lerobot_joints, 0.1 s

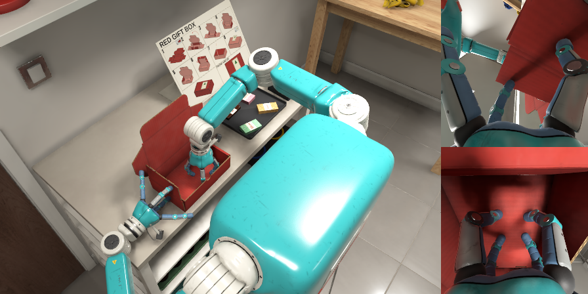R joints 85 31 -90 102 84 -73 -48, 389 -57 896, 0 0 -100, -72 70 0, 47, tips 0 -35 123, 28 0 124, 0 26 123, -33 0 124. L joints 13 39 -27 105 -44 55 74, 368 107 997, 1 -99 14, 30 -13 -95, 76, tips 0 81 116, 98 0 106, 0 -9 123, -100 0 105. Torso joints 482. Base. Camera -148 447 1901, 43 -48 -76, -76 -65 -2
{"right_j1.pos": 84.6, "right_j2.pos": 30.8, "right_j3.pos": -90.0, "right_j4.pos": 101.5, "right_j5.pos": 84.5, "right_j6.pos": -72.6, "right_j7.pos": -47.7, "right_grip.pos": 38, "right_thumb_x.pos": 0.0, "right_thumb_y.pos": -34.5, "right_thumb_z.pos": 123.1, "right_index_x.pos": 28.5, "right_index_y.pos": 0.0, "right_index_z.pos": 123.7, "right_middle_x.pos": 0.0, "right_middle_y.pos": 26.2, "right_middle_z.pos": 122.5, "right_ring_x.pos": -32.7, "right_ring_y.pos": 0.0, "right_ring_z.pos": 123.6, "left_j1.pos": 13.3, "left_j2.pos": 39.1, "left_j3.pos": -26.8, "left_j4.pos": 104.6, "left_j5.pos": -43.7, "left_j6.pos": 55.3, "left_j7.pos": 74.1, "left_grip.pos": 60, "left_thumb_x.pos": 0.0, "left_thumb_y.pos": 80.9, "left_thumb_z.pos": 116.1, "left_index_x.pos": 98.2, "left_index_y.pos": 0.0, "left_index_z.pos": 106.3, "left_middle_x.pos": 0.0, "left_middle_y.pos": -8.6, "left_middle_z.pos": 123.3, "left_ring_x.pos": -99.8, "left_ring_y.pos": 0.0, "left_ring_z.pos": 105.1, "t1.pos": 482.0, "forward.pos": 0.0, "left.pos": 0.0, "turn_left.pos": 0.0}

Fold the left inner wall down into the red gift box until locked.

{"right_j1.pos": 83.7, "right_j2.pos": 30.5, "right_j3.pos": -90.7, "right_j4.pos": 101.1, "right_j5.pos": 83.3, "right_j6.pos": -71.5, "right_j7.pos": -47.7, "right_grip.pos": 37, "right_thumb_x.pos": 0.0, "right_thumb_y.pos": -33.9, "right_thumb_z.pos": 123.4, "right_index_x.pos": 25.9, "right_index_y.pos": 0.0, "right_index_z.pos": 124.3, "right_middle_x.pos": 0.0, "right_middle_y.pos": 26.8, "right_middle_z.pos": 122.5, "right_ring_x.pos": -35.5, "right_ring_y.pos": 0.0, "right_ring_z.pos": 124.7, "left_j1.pos": 13.4, "left_j2.pos": 38.9, "left_j3.pos": -26.8, "left_j4.pos": 104.3, "left_j5.pos": -43.6, "left_j6.pos": 55.4, "left_j7.pos": 74.1, "left_grip.pos": 47, "left_thumb_x.pos": 0.0, "left_thumb_y.pos": 61.8, "left_thumb_z.pos": 124.7, "left_index_x.pos": 98.3, "left_index_y.pos": 0.0, "left_index_z.pos": 106.2, "left_middle_x.pos": 0.0, "left_middle_y.pos": -8.8, "left_middle_z.pos": 123.5, "left_ring_x.pos": -99.7, "left_ring_y.pos": 0.0, "left_ring_z.pos": 105.0, "t1.pos": 481.5, "forward.pos": 0.0, "left.pos": 0.0, "turn_left.pos": 0.0}
